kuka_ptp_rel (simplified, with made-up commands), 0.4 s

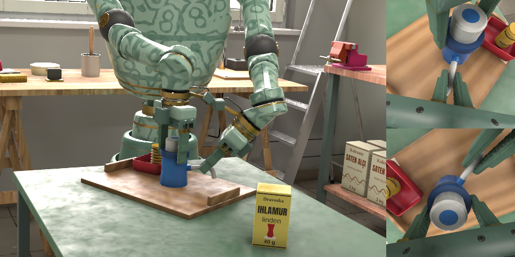R joints 63 -18 -40 31 52 -100 122, 566 26 85, -1 0 -100, 83 56 -1, 68. L joints 55 4 -14 35 83 -99 -71, 578 105 62, -10 -63 -77, -99 17 -1, 11. Torso joints 261. Base. Camera 1987 -14 466, -97 6 -22, 5 100 6

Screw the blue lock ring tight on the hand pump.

R: PTP_REL {A1 0.06, A2 -0.11, A3 -0.01, A4 -0.18, A5 -0.03, A6 0.06, A7 0.09}
R: GRIP(57.4)
L: PTP_REL {A1 0.23, A2 -0.06, A3 0.07, A4 -0.57, A5 0.06, A6 0.12, A7 -0.31}
L: GRIP(0.3)
